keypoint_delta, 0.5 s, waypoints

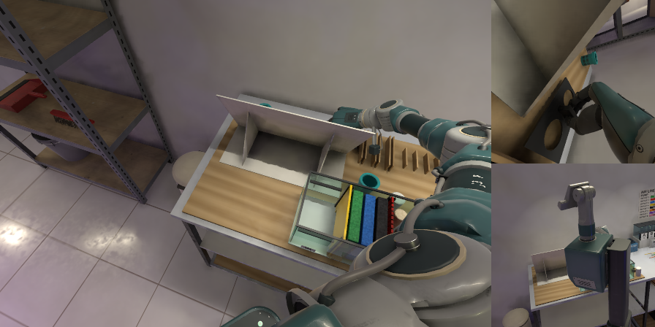R 335 657 618, 14 87 48, -96 0 28, 7, tips 15 34 124, 23 56 126, 6 56 125, -10 41 57, -21 41 52. Base. Head -28 54. Camera 710, 0 82 58, 100 0 0

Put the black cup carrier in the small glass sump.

R508393498479501507491501498t501516494i498491497m500493497r500502499l500500499 B500500500
